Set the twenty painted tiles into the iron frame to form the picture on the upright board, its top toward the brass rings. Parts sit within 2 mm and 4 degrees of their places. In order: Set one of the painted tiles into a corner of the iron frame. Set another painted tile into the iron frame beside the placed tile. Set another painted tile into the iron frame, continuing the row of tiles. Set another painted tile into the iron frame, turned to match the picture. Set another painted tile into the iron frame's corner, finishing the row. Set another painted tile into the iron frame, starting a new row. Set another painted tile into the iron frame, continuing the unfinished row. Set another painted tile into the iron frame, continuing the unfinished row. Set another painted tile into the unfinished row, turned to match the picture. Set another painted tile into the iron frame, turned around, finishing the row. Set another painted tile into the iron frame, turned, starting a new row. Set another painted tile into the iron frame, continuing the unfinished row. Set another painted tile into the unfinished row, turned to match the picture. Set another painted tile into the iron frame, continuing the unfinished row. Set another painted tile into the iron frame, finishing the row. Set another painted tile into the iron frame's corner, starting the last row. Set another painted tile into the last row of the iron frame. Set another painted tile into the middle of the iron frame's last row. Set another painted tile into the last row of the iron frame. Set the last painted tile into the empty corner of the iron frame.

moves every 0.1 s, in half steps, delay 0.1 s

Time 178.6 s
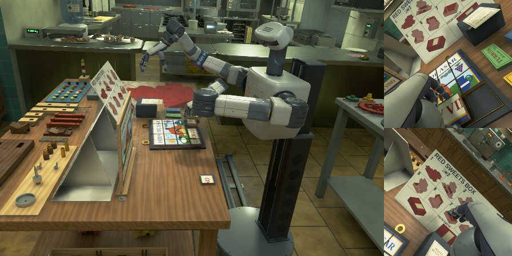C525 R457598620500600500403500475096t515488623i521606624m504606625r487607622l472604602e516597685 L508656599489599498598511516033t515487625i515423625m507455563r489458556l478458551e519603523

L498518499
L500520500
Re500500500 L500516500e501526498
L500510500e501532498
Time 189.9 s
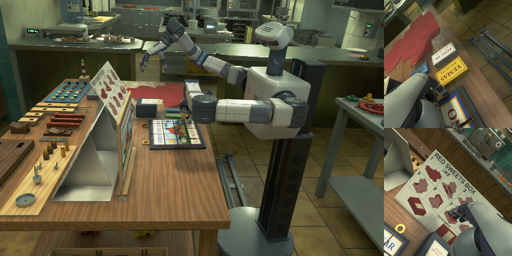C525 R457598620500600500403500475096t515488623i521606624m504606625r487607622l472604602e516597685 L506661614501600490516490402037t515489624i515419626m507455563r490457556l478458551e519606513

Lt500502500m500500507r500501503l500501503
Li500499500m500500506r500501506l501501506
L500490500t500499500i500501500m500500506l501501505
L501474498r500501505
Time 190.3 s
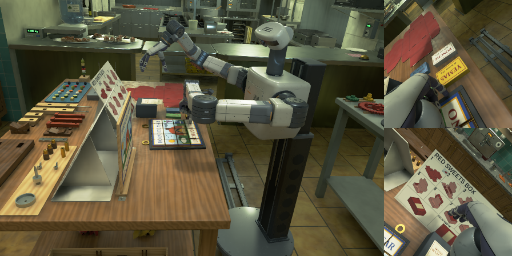C525 R457598620500600500403500475096t515488623i521606624m504606625r487607622l472604602e516597685 L506661614501600490516490402041t515492624i515415626m507456570r490459562l478460556e519606513

L501470498
Lr500500502l500500501
hold
hold
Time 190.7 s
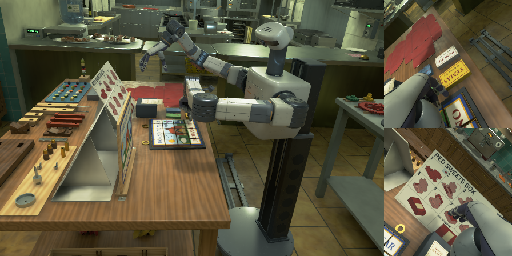C525 R457598620500600500403500475096t515488623i521606624m504606625r487607622l472604602e516597685 L506656613501600490516490402040t515491624i515416626m507456574r490460566l479461559e519604513

hold
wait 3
L500488494500490500500t500488500i500511500
L497476482502476501500
L494472465502458501500t500489500i500511500
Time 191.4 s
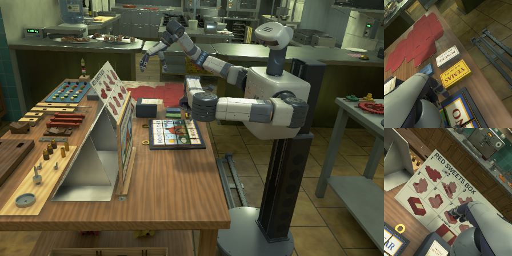C525 R457598620500600500403500475096t515488623i521606624m504606625r487607622l472604602e516597685 L506655613502600490520490403032t515485624i515421626m507456574r490459566l479461559e519603513

L491478449504444501500t500491500i500513500
L490486438504438501500t500492500i500513500
L489494434504436501500t500491500i500507500e512466449
L490498432501436503500t500499500i500503499
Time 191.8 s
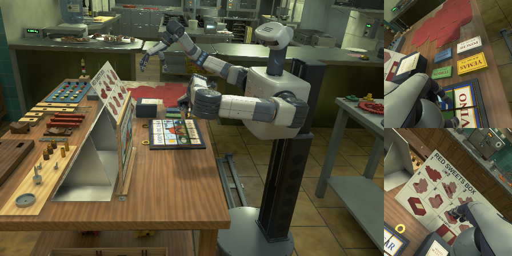C525 R457598620500600500403500475096t515488623i521606624m504606625r487607622l472604602e516597685 L504651602504600494556493418012t515474624i515436626m507456574r490459566l479461559e520596503

L488498431501436503500t501491498i502512497m500500499r500500499l500500499
L490500432501434503500t500497500i500503500m499500501r500500501l501500500
L490502432503434503500t500497500l500500501
L490504432501436504500t500499500i500499500m500500501r500500501l500500501
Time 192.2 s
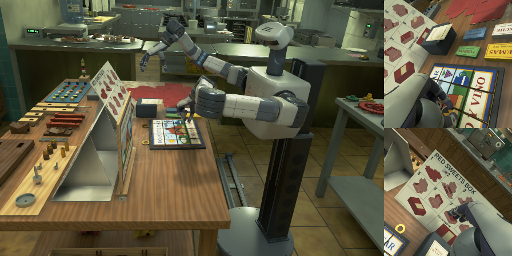C525 R457598620500600500403500475096t515488623i521606624m504606625r487607622l472604602e516597685 L502651588503600498587496451003t515467624i516443625m506456574r490460566l479461559e523592494

L488508431501436503500t501486496i502513495m500500498r500500498l500500498e507490483
L490514432499434502500t500499500i500498500m500500499r500500499l500500499
L489518434499436504500
L493524450499452504500m500500501r500500501l500500501
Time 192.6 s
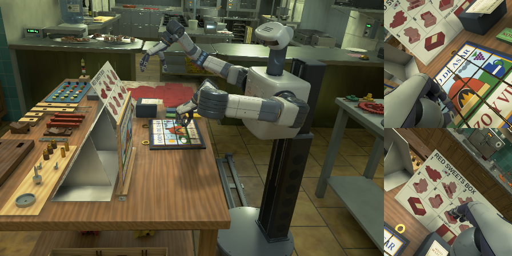C525 R457598620500600500403500475096t515488623i521606624m504606625r487607622l472604602e516597685 L499653574501600500600499496000t515462623i517446624m506456573r490460565l479461559e524591490

L496528467497468501500t500503501
L498520485498484499500
L499510496
L500512500
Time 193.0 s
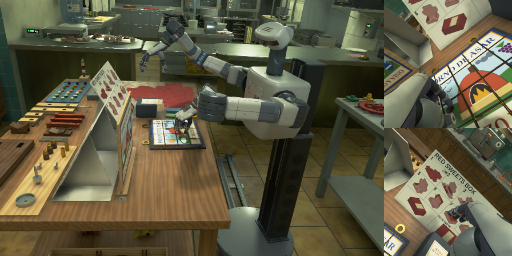C525 R457598620500600500403500475096t515488623i521606624m504606625r487607622l472604602e516597685 L498657568500600500599500516004t515467624i516440625m506456574r490460566l479461559e524593489

L502520501
L502516501
L504506501
L508502502
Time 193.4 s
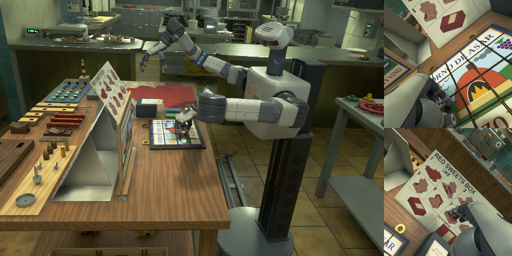C525 R457598620500600500403500475096t515488623i521606624m504606625r487607622l472604602e516597685 L498660568500600500599500516004t515467624i516440625m506456574r490460566l479461559e524595490

L510502503
L510502501
L510502501
L510502501
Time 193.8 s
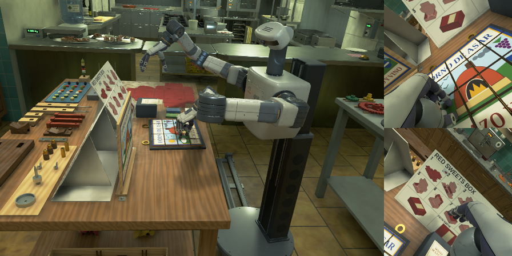C525 R457598620500600500403500475096t515488623i521606624m504606625r487607622l472604602e516597685 L500660568500600500599500516004t515467624i516439625m506456574r490460566l479461559e524595490

L510502501i499501500
hold
hold
hold
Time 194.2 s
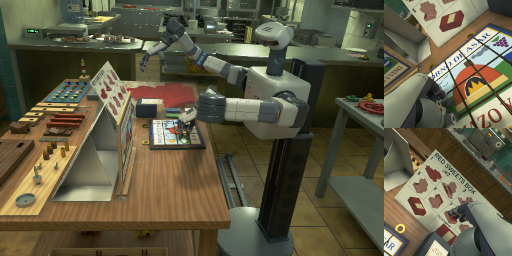C525 R457598620500600500403500475096t515488623i521606624m504606625r487607622l472604602e516597685 L502660568500600500599500516004t515467624i515439626m506456574r490460566l479461559e524595490

L502486501t500512500i499488500e502484501
L500466500t500524500i499472499
L491450503t500523500i499474499
L478446504i500486500
